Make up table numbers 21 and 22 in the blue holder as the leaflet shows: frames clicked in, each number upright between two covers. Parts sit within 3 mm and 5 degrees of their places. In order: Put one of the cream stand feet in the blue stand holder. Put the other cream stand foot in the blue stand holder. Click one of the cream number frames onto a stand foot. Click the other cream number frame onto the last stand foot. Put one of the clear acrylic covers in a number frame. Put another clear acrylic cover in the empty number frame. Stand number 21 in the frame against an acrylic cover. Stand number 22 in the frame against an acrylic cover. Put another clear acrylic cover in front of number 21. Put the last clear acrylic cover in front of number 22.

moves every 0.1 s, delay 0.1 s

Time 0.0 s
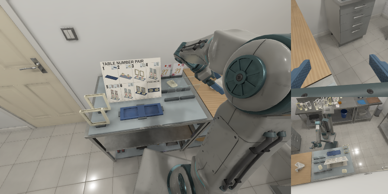C549 R587587347582550472472493404110e542524281

hold
R500497500
R500491500e500491500
R500482500e500482500
R500475500e500476499
R500473500e500477499
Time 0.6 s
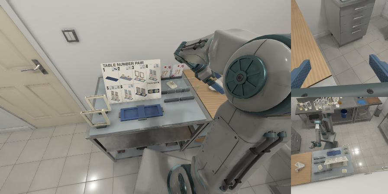C549 R587586347582550472472493404110e542525281

R500474500e500477499
R500477500e500477500
R500479500e500477500
R500483500e500478502
Re500485502
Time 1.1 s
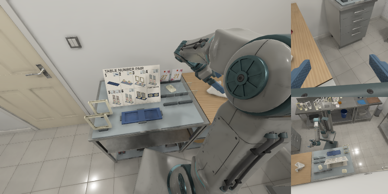C549 R587585347582550472472494404110e542525281

hold
hold
hold
hold
hold
R499504509500496501460
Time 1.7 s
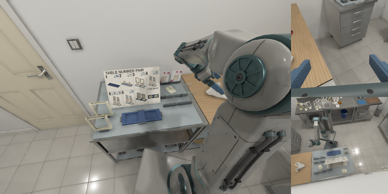C549 R587587347582550472472493404110e542524282

R497510518501492502460
R496515526501487503460
R495516529500484503472
R496516529499481503500
R496517528499480502500
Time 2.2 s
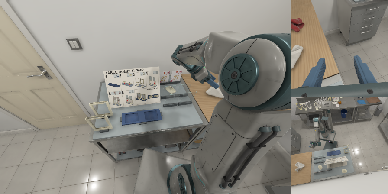C549 R585592356583553486487493401041e542525284

R497517527499479502500
R497517526499479502500
R497517525499479502500
R497518523499479501500
R497519522499480502500
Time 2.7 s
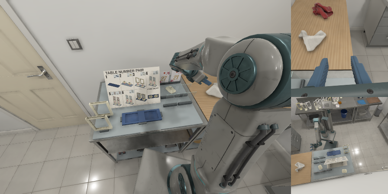C549 R583601370582556514523491403042e542525285

R497519521500480502500
R496518522500480503500
R495519522499479503500
R495519523499479503500
R494520525499480502500
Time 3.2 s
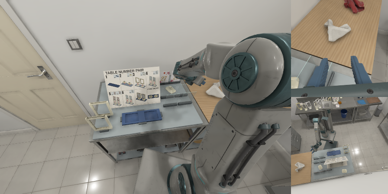C549 R581610381570559540555491417042e543525285

R493519528499480502500
R491519531499480502500
R490519534499479501500
R489519536499479501500
R488519539498479500500
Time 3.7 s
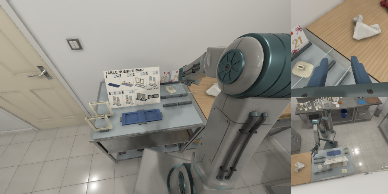C549 R577620396550562560581491441042e545527292

R487518540498480501500
R486518540497480501500
R487518537496481501500
R489515529496484501500
R492512520496488502500e485512519
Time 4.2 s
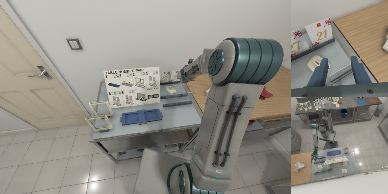C549 R571630415527567570596490473042e549534306

R494508515496490502500e466512518
R492506515496490501500e461514519
R492509518495488501500e470518522
R493513519492486502500e482522526
R493516518489484502500
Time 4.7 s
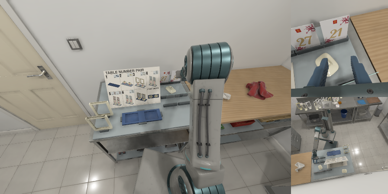C549 R567635424511573568599491493042e536541316

R492516516488484502500
R492516514487484501500
R494516513487484501500
R495517511487484500500
R495517510488484500500
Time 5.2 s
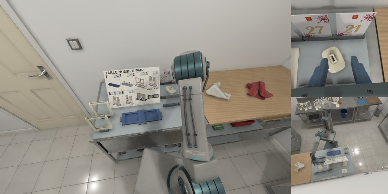C549 R563644431493585551597495522042e534554329

R495517510489484499500
R495519510490484498500
R496519508492485498500
R498517505495488498500
R499509502498492499500
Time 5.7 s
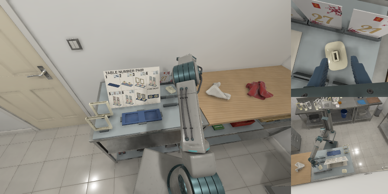C549 R561653436483594531588500548042e539570340

R500504500499497500500
hold
R500500500
hold
R498504500
R496513499
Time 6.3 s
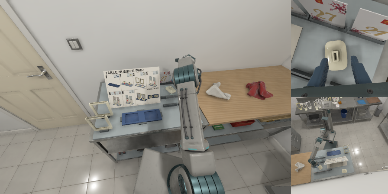C549 R561656437482595527584500554042e540573342

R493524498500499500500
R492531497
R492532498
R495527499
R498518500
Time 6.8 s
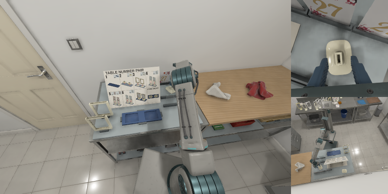C549 R558667436482595527584500555042e539577344

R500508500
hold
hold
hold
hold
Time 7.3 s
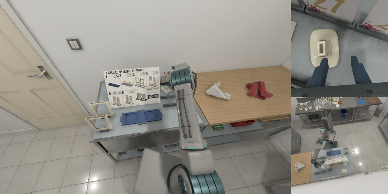C549 R557672436482594527584500555042e539579345

hold
hold
R491498501
R481497502500502500500
R470495503500503500500
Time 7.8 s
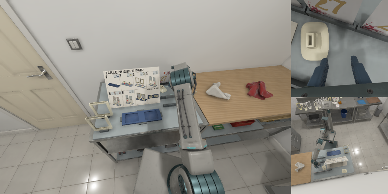C549 R555671436482594527584500555042e538579345

R464496504500504500500
R463497505500504500500
R466501505500504500500
R478510504500503500500
R490518502
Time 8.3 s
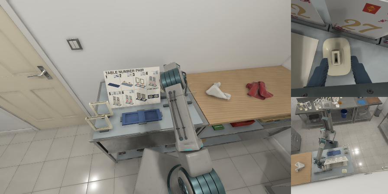C549 R538670438484594528587500549042e528579343

R498519501
R499514502
R499508501
R500503500
hold
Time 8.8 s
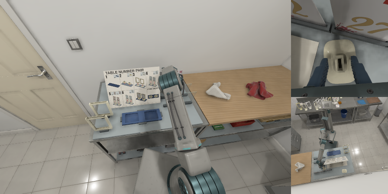C549 R537678439484595528588500548042e526583345

R501499500500500500494
hold
R500500500500500500494
hold
R500499500500500500494
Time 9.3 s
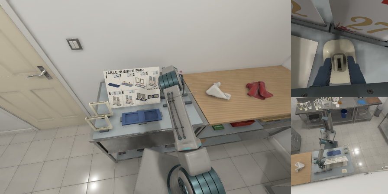C549 R537678439484595528588500548029e526583345

hold
R500500500500500500494
hold
R500500499500500500494
hold
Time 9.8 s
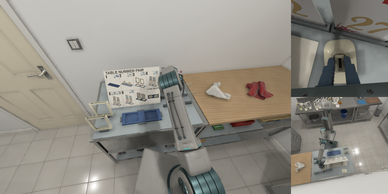C549 R537678439484595528588500548015e526583345

hold
hold
R500488500500500500495
R501476498500500500504
R501461497
R502456496
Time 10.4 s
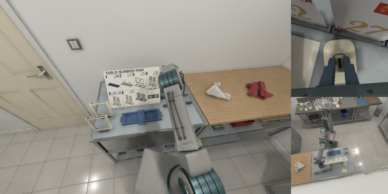C549 R537673438484595528588500548015e526581344

R502451496
R503451496
R502451496
R503454496
R504462493
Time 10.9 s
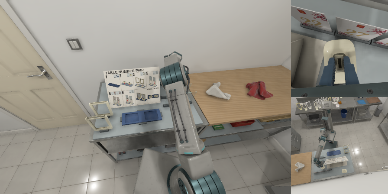C549 R538647436484595529588500548015e526569338

R508469489500499500500
R513473478500496500500
R518473467500492500500
R516476454500486500500
R509480447500482500500
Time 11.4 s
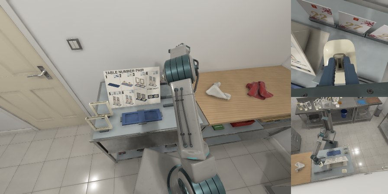C549 R544632426482594528584500555015e528556330

R496488444500480500500
R485494443499480500500
R476500444499479500500
R470503446499479500500
R468505448500479500500
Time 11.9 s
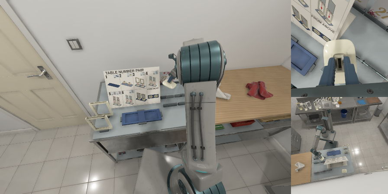C549 R540628401475594521563500577015e530538311

R466506449500480500500
R466512451499480500500
R466519454499480500500
R468531462499479500500
R471540469500479500500
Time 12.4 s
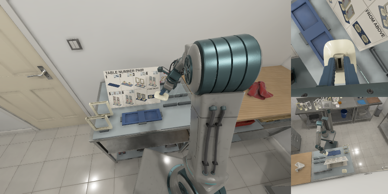C549 R524633376469594511533500595015e531530296

R476548477500480500500
R481552483500481500500
R486551489499482500500
R490545494500484500500
R494535497500488500500
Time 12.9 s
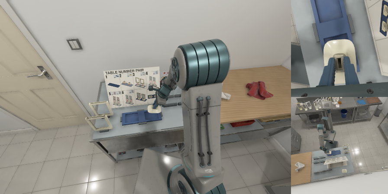C549 R512658364467594498496501600015e527535305

R497524498500491500500
R499512499
hold
hold
hold
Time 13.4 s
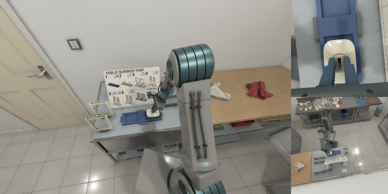C549 R511667363468594495485501599015e526541313

R500500500
R498504500500499500500
R493512499
R491517499500499500500
R493518499500499500500
R497514500
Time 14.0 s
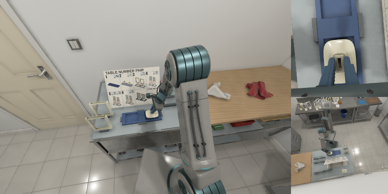C549 R509671363468594494484501599015e525543316

R500512500
R501508500
R500504500
R500501500
hold
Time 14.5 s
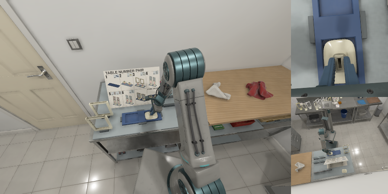C549 R508676363467594494483500599015e525546319

hold
R500501500500500500527
hold
hold
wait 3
R500488500
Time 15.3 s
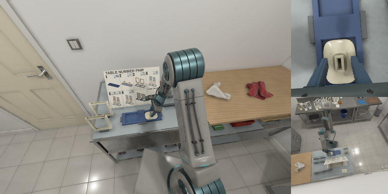C549 R508677363467594494483500599042e525546319

R500476501500501500512
R500465510500506502500
R500461521500513504500
R499458530500517505500
R498457533500519505500
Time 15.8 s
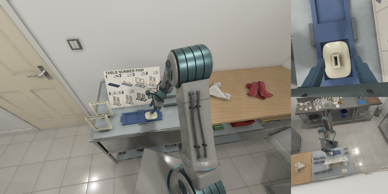C549 R508667366466594496489500599054e526541313

R498457534500519505500
R499457535501519505500
R500457536501519505500
R499457536501519505500e497496492
R499458536502520505500
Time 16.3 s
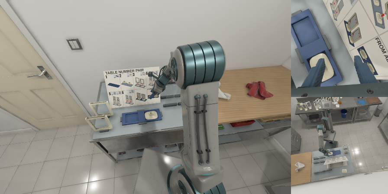C549 R507643384458590510524500597054e527537308

R499458535502519504500
R501457536503519504500
R501457536503519504500
R500458536503520505500
R499458536503519504500
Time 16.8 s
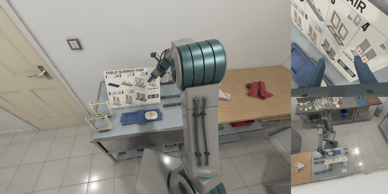C549 R507621402458587528555500583054e526536305

R499459537503519504500
R499460537504519503500
R499462536504519503500
R499463532504517503500
R500471525503513502500
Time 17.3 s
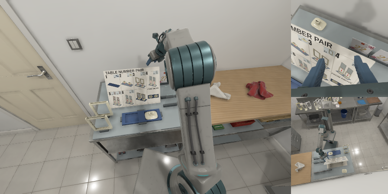C549 R506601421465582545579500561054e522538307

R500480518503509501500
R500490510502505501500
hold
hold
hold
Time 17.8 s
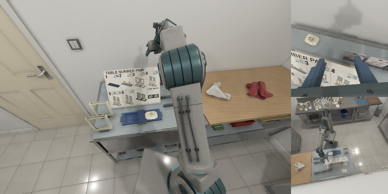C549 R506592429470580553587500549054e520540310

hold
hold
R501500501500500501500
R502500503502501503500
R504500506503501505500
R506499508505501507500
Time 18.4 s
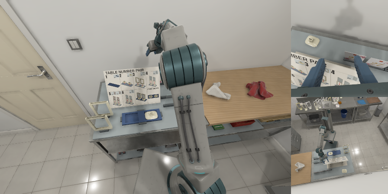C549 R506592430468578554588502548054e520540310

R508497510506502509500
R511496511508504510500e520495499
R514494512509505511500e524494498
R519492513511507512500e526493497
R524490512511509512500e526492496
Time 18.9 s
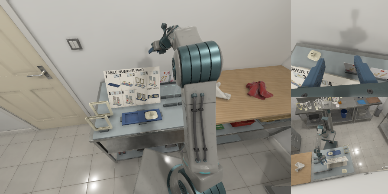C549 R511590435460565565589511544054e528538310

R528490510511512512500e527492493
R533489508510514511500e527492491
R538491504509516509500e527492489
R541493499507518507500e527491486
R543498492504519506500e526491483
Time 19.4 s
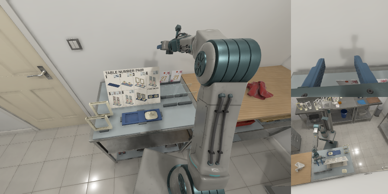C549 R525586439465546582594521528054e541534306

R542502486501520505500e524491481
R541507480498520503500e521491479
R537513473494519501500e518491478
R532518466491517500500e515491477
R526522461488516499500e512491477
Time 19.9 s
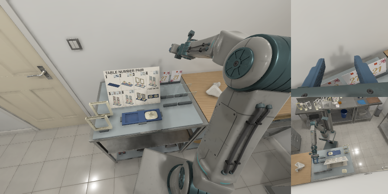C549 R548588430494546589596527492054e553530297

R520527456485514498500e509492477
R514529452483511497500e506493478
R509530450482509497500e504494479
R505529450481507498500e503495481
R501527451481505498500e501495483
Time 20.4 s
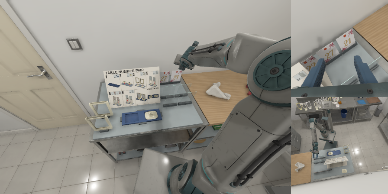C549 R556601407514567573593518467054e556526285

R498525452482503499500e499496485
R496522456483502499500e498496487
R495520460485501499500e498498490
R495516467487501499500e498498492
R496513473489501500500e498499494
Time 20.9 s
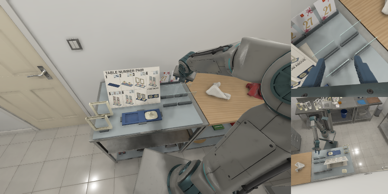C549 R555613385519584551591504459054e556524277

R496509480492500500500e499499496
R498506488495500500500
R499502495
hold
hold
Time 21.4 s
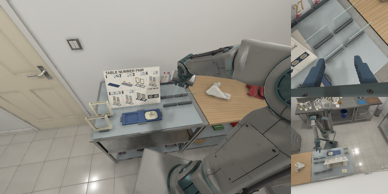C549 R554616377519589542591500459054e555523275

hold
B500500503
B499500509
B498500517
B497500526
B497500535
R499500500 B497500542
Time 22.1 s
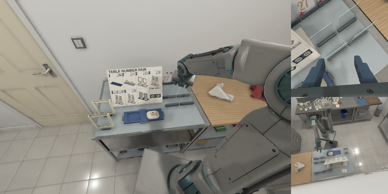C549 R554616377519589542591500459054e555523275

B496500549
B495500555
B494500561
R499500500500499500500 B494500567
R499500500 B493500572
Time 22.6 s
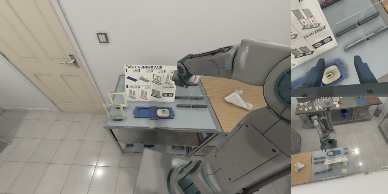C549 R553616377519589542591500459054e555523275

B493499578
B492499582
B492499586
B492499588
B492499590
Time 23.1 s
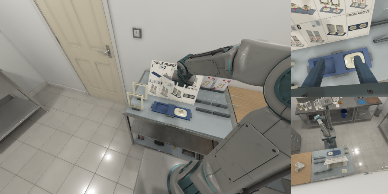C549 R553616377519589542591500460054e555523275

B491499592
B491499592
B491499592
B492499591
B492499590
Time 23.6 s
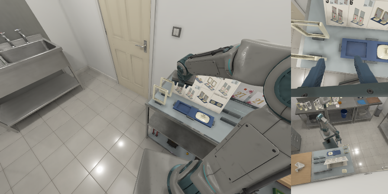C549 R553616377519589542591500459054e555523275

B492499587
B492499584
B493499580
B493499576
B494499570
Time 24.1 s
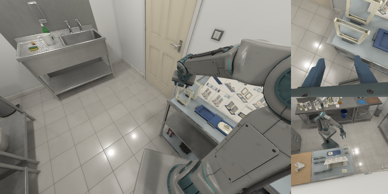C549 R553616377519589542591500459054e554523275

B494499565
B495499559
B495499552
R501500500 B496499545
B497499537
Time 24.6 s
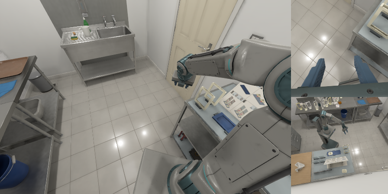C549 R553616377519589542591500459054e554523275

B497499530
R501500500 B498499523
B499499515
R501500500500501500500 B500499507
B504499506
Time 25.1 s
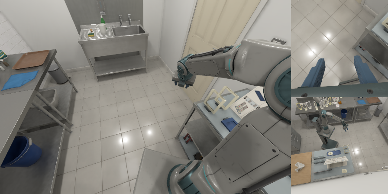C549 R553616377519589542591500460054e555523275

B512500512
B522500524
B532501538
R499500501 B542502549
B550503559
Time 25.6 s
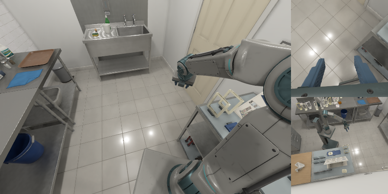C549 R554616378519589542591500459054e555523276

R499500501500499500500 B557504565
B563504571
B569505575
B572506578
R499501501 B575507582
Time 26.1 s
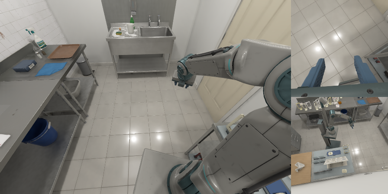C549 R553616377518589543591500460054e555523275

B575507580
R499500500 B575507578
B573506574
B570506571
B565505565
